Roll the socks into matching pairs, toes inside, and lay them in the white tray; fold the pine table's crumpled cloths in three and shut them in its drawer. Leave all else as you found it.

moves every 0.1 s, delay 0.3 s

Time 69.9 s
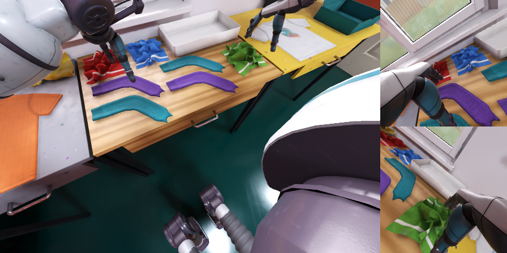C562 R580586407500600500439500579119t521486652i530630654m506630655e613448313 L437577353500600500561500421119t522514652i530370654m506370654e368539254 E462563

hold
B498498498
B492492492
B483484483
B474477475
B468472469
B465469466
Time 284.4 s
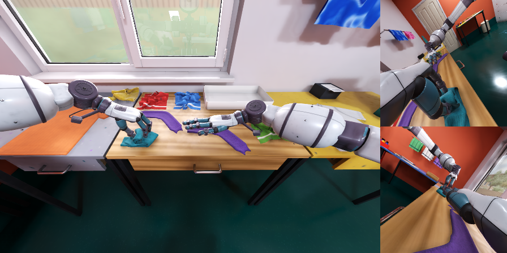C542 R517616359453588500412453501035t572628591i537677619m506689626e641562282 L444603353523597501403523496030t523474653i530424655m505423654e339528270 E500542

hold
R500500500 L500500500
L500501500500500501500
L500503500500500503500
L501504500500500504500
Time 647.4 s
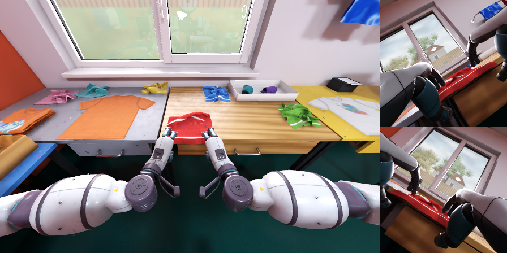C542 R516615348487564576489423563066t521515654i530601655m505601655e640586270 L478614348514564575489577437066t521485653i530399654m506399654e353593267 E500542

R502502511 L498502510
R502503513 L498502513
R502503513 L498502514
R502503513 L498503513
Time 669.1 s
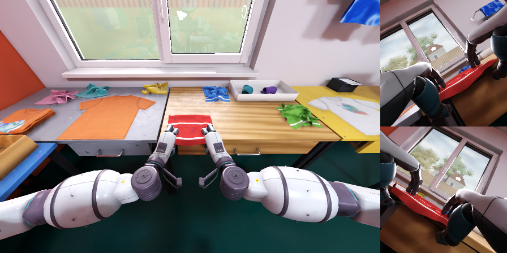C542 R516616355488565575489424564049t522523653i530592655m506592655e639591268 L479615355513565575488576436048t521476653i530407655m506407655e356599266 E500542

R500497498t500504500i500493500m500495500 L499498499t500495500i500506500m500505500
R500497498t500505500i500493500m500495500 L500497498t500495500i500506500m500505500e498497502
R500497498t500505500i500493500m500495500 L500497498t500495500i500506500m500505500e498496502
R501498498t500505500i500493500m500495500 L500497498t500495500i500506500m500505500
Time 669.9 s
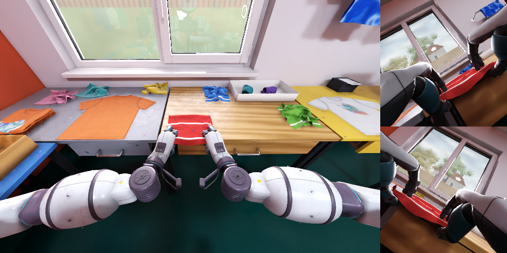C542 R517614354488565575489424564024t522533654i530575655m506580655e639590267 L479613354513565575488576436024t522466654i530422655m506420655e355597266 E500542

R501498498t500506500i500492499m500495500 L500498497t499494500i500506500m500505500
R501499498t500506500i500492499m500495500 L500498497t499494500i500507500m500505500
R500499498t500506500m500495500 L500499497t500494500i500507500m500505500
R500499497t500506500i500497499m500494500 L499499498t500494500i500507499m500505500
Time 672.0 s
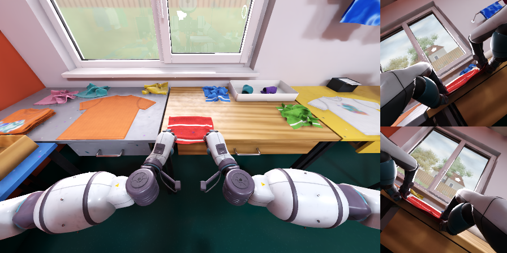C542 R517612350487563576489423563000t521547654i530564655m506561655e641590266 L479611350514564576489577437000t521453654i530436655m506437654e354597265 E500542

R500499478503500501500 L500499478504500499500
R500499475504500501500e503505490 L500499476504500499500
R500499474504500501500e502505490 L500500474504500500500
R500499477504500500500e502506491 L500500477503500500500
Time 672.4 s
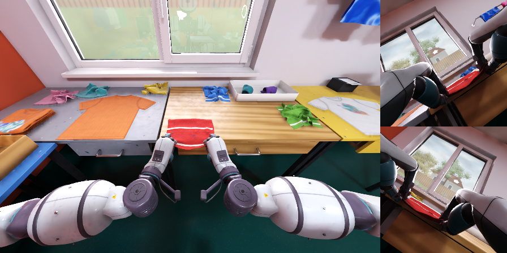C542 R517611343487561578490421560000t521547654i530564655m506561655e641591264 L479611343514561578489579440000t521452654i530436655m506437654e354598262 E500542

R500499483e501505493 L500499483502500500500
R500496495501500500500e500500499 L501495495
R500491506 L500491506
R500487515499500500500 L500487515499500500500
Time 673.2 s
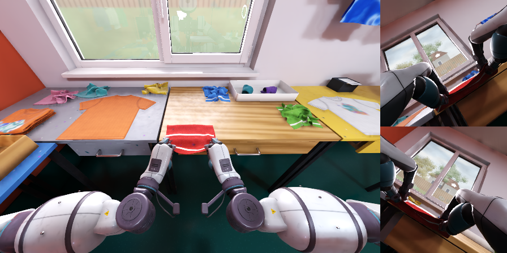C542 R517606337486557581490418556000t521547654i530563655m506561655e642592261 L479605338514557581490582444000t521453654i530436655m506437654e353599260 E500542

R500486522488500498500 L499486522488500502500e503482522
R500488520486500498500 L499487521486500502500e504481523
R499490518485500498500 L500490518485500502500e504481523
R499493517485500497500 L500493516485500503500e505482523
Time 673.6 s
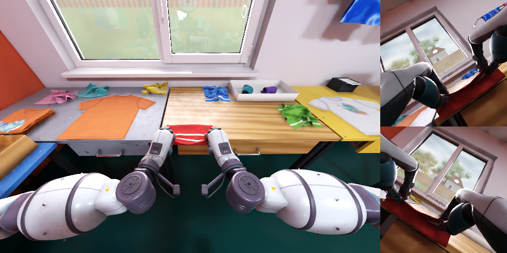C542 R517600346488566574489425565000t521547654i530564655m506561655e642585268 L479599346513567573488575434000t521452654i530436655m506437654e354593268 E500542

R499495516485500497500 L500495516485500503500e506482523
R500496514484500497500 L500496515484500502500e507482522
R500496514483500497500 L500496514483500502500e508482521
R499496513483500498500 L501496513483500503500e509483521
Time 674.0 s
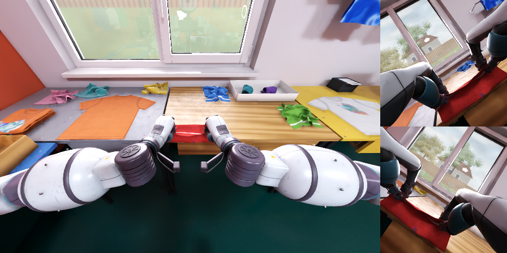C542 R517598353491581558486441580000t521547654i530564655m506561655e640577277 L479597353510581557485558420000t521452654i530436655m506437654e356585277 E500542

R499497513483500498500 L501497513483500503500e511484522
R500499513483500497500 L500498513483500502500e511485520
R500500513484500497500 L500500513483500502500e511487519
R499501512484500497500 L500501512484500503500e513487519
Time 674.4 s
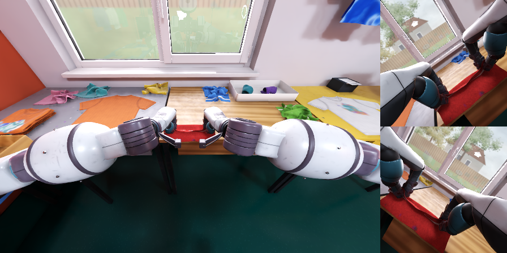C542 R517597358494593537485463591000t521547654i530564655m506561655e637570284 L479596358506593536483537409000t521452654i530436655m506437654e359579286 E500542

R499503511484500497500 L500502512484500503500
R499503512484500497500 L501503512484499503500
R500505512484500497500 L500505512484499502500
R500505511484500498500e486491515 L501506511484500502500
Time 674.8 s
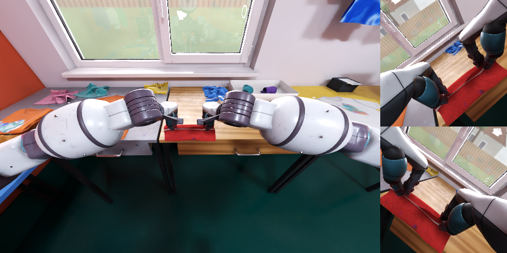C542 R516598362498599514484486598000t521547654i530564655m506561655e632564291 L479597362502599513482513403000t521452654i530436655m506437654e364573294 E500542

R500506510484500498500e486491515 L500505510484500503500
R499506509484500497500 L500505509484500503500
R499507509484500497500 L501507509485500502500
R499506508486500498500 L500507508486500502500
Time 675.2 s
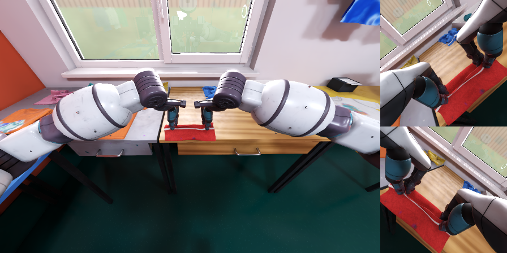C542 R517600365502600491483509598000t521547654i530564655m506561655e626561298 L479599365498599490482489402000t520452654i530436655m506437654e371571301 E500542

R499506507487500498500 L500507506487500502500e515495512
R500506504490500498500 L500505504490500502500
R500504503493500498500 L501503503493500501500
L500502502
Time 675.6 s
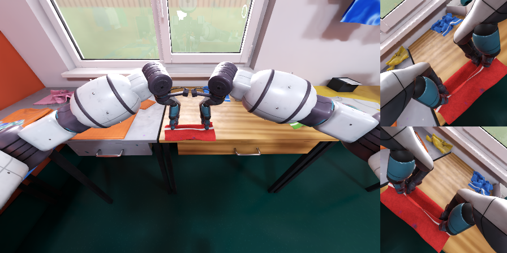C542 R517603367505595469484531594000t521547654i530564655m506561655e619560304 L479602367494595469483468407000t520452654i530436655m506437654e378570306 E500542

L500501501499500501500
hold
hold
L500500500
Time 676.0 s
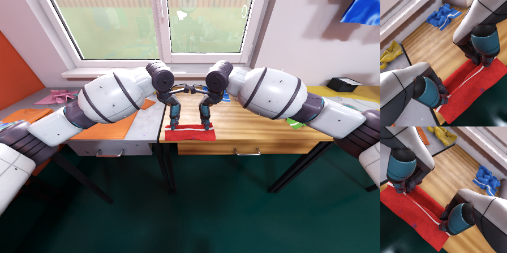C542 R517604368506593463484537592000t521547654i530564655m506561655e617560305 L479603368494593463483462409000t520452654i530436655m506437654e380569308 E500542

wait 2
R500500501t502511496i500494497m500499498 L500499501t502489497i500508498m500499500
R500499503t501499499i500506501m500510500 L500498503501500500500t501502499i500492501m499489501
R500497505501500500500t501486499i500520500m500520500 L500497505502500500500t501515499i500482501m500485500
R500496506503500500500t501482499i500525500m500526501 L499497506503500500500t501520499i500477499m500480500
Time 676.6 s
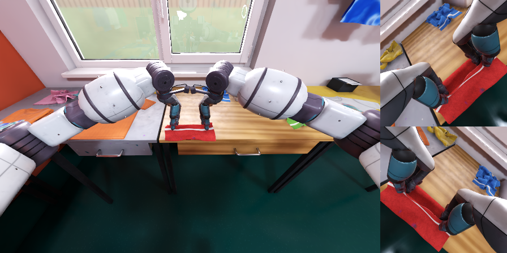C542 R517604368506593464484537592000t521547654i530563655m506561655e617560305 L479603368493593463483462409000t520452654i530436655m506437654e380569308 E500542

R500495507504500500500t500483499i500521499m500518499 L500495507504500500500i500481498m500484500
R500493508506500501500t500491500i500511499 L500493508505500500500t500509500i500490498
R500489509508500502500i500503499 L500489508508500499500
R501485508511500502500m500501500 L499485508511500498500
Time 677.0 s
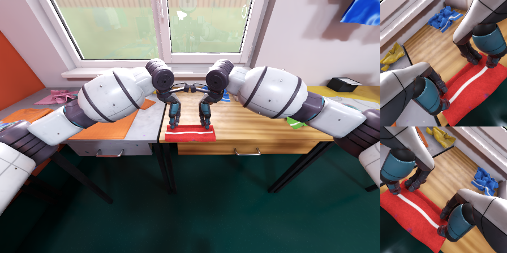C542 R517602371506594467484534593034t521531653i530585655m506586655e617559306 L479601371494594466483466408033t521469653i530415655m506416654e380569308 E500542

R501482506512500502500 L499482506512500498500
R501480505512500502500e511492494 L499480505512500498500
R501479504511500502500 L499480504512500498500
R503479503510500502500 L498479503511500498500e489493494
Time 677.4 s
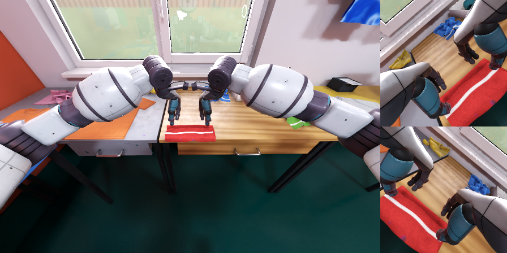C542 R517597375503598480484520597040t521527653i530588654m506588654e620558304 L479596375496598480482479404040t521472653i530412654m506412654e378567307 E500542

R503479502509500502500 L496479502509500498500e490491495
R503479501508500501500 L497479501508500499500
R502487500505500501500 L498487500
hold
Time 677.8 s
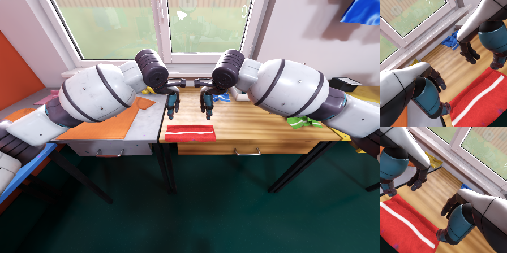C542 R517588377501600495483505598040t521527653i530588654m506589654e624555301 L478587377499600495482495402040t521472653i530412654m506412654e373565305 E500542

hold
hold
hold
hold
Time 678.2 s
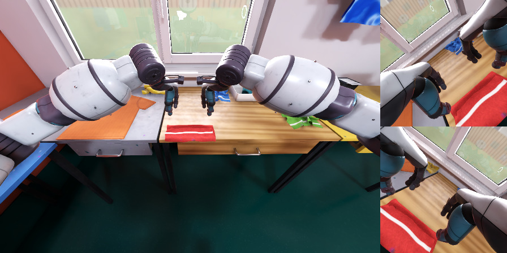C542 R518584377500600500483500599040t521527653i530588654m506588654e625554300 L478584377499600499482499402040t521472653i530412654m506412654e372564304 E500542

hold
R500500499
L500500500
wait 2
B500499500
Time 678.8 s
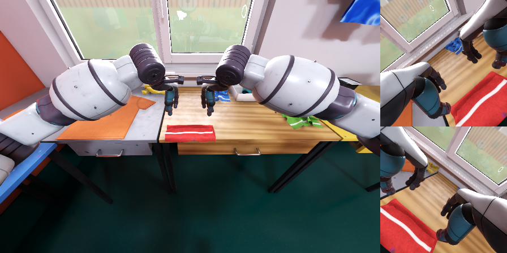C542 R518584376500600500483500599040t521527653i530588654m506588654e625554300 L478584377499600499482499402040t521472653i530412654m506412654e373564304 E500542

B500496500
B500492500
B500488500
B500483500
B500479500
B500476500
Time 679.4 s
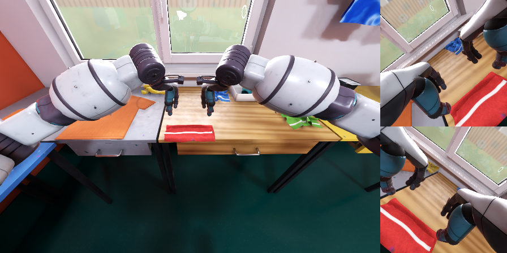C542 R518584376500600500483500599040t521527653i530588654m506588654e626554300 L478584377499600499482499402040t521472653i530412654m506412654e374564304 E500542

B500473501
B500469501
B500466501
B500465500
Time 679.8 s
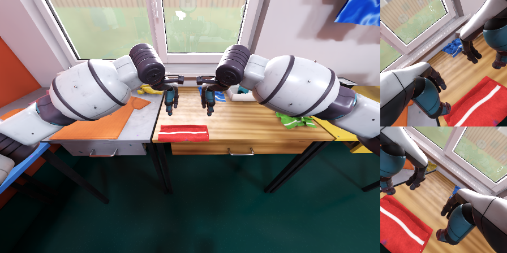C542 R518584376500600500483500599040t521527653i530588654m506588654e627554300 L478584377499600499482499402040t521472653i530412654m506412654e374564304 E500542

B500463500
B500462500
B500461500
B500460500
